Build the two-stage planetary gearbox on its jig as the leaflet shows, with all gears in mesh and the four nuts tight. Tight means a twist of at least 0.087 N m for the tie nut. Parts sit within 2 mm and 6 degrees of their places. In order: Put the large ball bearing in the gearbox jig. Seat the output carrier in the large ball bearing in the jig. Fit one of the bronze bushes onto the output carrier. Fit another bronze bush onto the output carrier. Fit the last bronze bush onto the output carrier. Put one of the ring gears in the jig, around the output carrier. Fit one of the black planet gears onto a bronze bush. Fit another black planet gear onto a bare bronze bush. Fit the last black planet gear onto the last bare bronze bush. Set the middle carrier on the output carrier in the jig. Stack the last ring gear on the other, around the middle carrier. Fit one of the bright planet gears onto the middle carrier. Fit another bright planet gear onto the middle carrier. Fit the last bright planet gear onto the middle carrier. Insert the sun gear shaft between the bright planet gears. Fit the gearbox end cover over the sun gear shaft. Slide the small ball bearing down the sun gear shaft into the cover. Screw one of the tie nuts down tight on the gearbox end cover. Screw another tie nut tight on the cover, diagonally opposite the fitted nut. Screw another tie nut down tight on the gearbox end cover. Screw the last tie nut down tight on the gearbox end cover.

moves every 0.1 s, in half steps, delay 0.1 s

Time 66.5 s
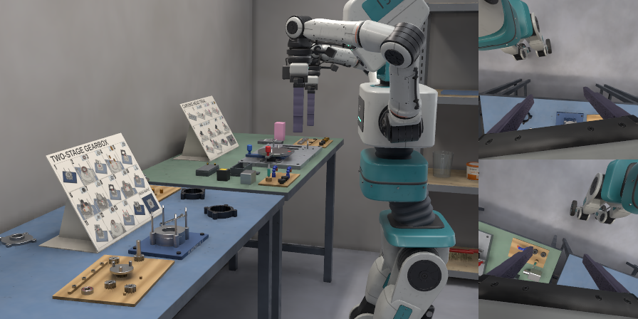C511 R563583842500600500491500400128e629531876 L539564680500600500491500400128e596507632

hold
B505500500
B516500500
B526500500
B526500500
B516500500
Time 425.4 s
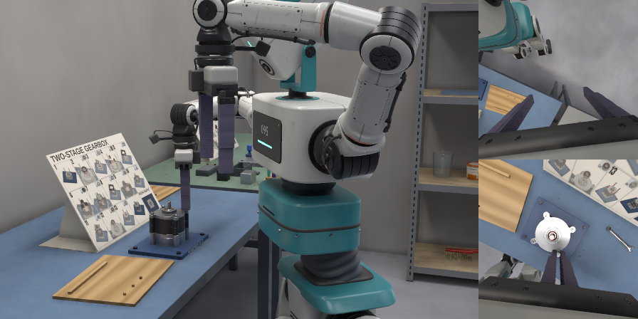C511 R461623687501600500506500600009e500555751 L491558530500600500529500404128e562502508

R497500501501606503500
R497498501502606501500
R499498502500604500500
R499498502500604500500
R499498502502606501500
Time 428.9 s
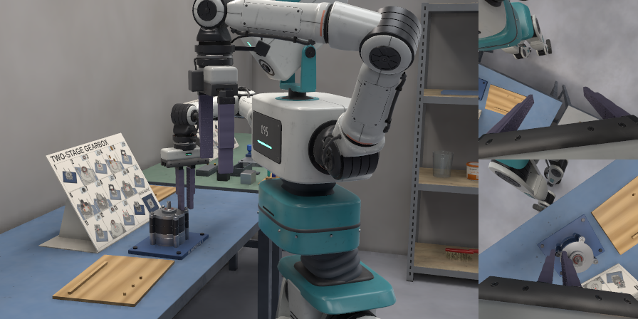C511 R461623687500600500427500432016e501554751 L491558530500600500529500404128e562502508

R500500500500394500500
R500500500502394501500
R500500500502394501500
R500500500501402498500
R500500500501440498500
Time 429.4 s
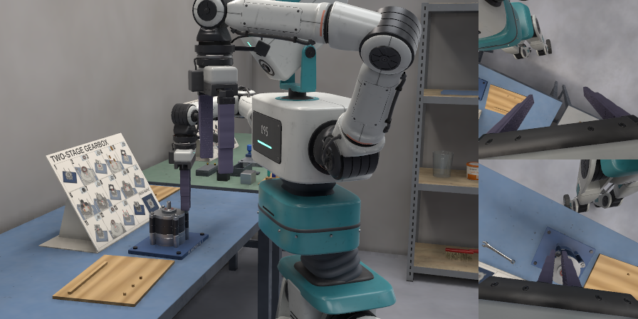C511 R461623687500600500516500401016e500554751 L491558530500600500529500404128e562502508

R500500500500480500500
hold
R500500500500500500484
hold
hold
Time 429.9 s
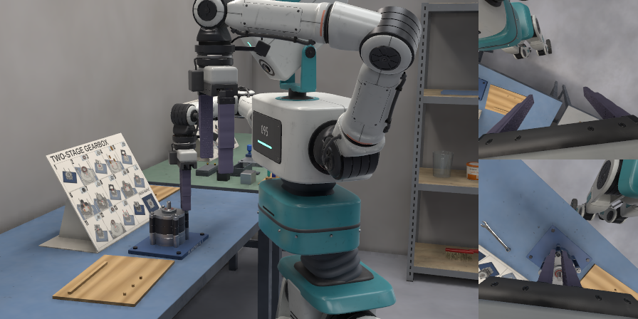C511 R461623687500600500525500403016e500554751 L491558530500600500529500404128e562502508

hold
hold
hold
R500500500500544500500
R500500500500590500500
R500500500500604500500
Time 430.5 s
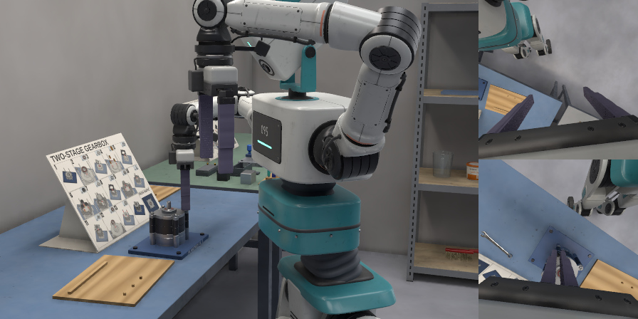C511 R461623687500600500502500400009e500554751 L491558530500600500529500404128e562502508

R500500500500606500500
R500500500500606500500
R500500500500606500500
R500500500500606500500
R500500500500606500500
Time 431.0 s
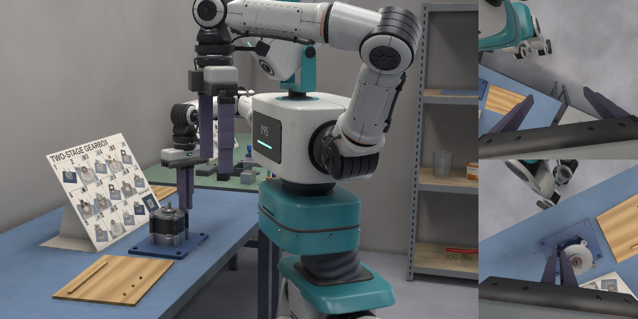C511 R461623687500600500411500453009e500554751 L491558530500600500529500404128e562502508

R500500500499606502500
R500500500499606502500
R498500499500606500500
R498500499500606500500
R498500499500604500500
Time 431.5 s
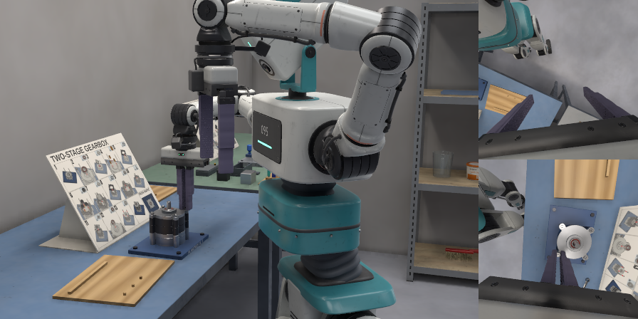C511 R461623687500600500414500550009e500553751 L491558530500600500529500404128e562502508

R498500499500604500500
R497500501500606500500e499506502
R497500501499606502500
R497500501501606503500
R497500501502606501500
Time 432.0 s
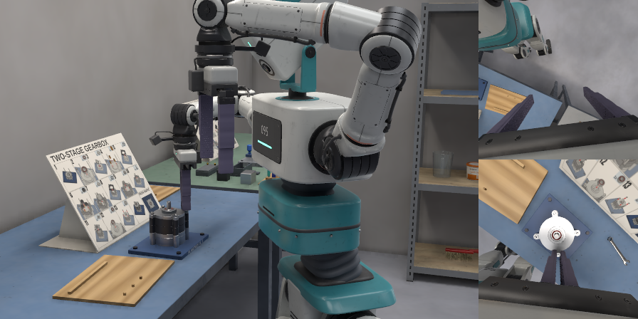C511 R461623687500600500496500600009e500554751 L491558530500600500529500404128e562502508

R497500501500606500500
R497500501500606500500
R497500501500606500500
R499500502502606501500
R499500502502606501500
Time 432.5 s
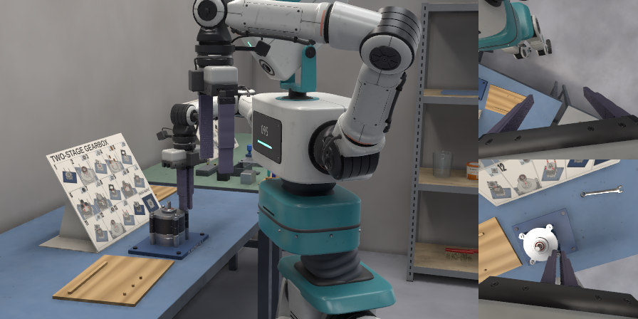C511 R461623687500600500582500557009e500554751 L491558530500600500529500404128e562502508

R499498502500606500500
R499498502500606500500
R499498502502598501510
R499498502502560501507
R499498502500522500500
